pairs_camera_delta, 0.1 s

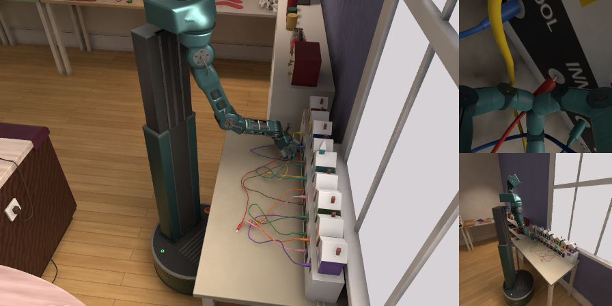R 333 6 1872, 63 63 45, 27 37 -89, 1, tips 0 -10 137, 5 3 134, -9 5 137. Base. Camera 1309, 2 -74 -67

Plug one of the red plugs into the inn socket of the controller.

position x=+3 y=+0 z=-1 rotation rx=+0.0 ry=+0.2 rz=-0.2 grip=-1 thumb thumb_x=+0 thumb_y=+10 thumb_z=-8 index index_x=-10 index_y=-6 index_z=-8 middle middle_x=+14 middle_y=-8 middle_z=-12 | base forward=+0 left=+0 turn_left=+0.0
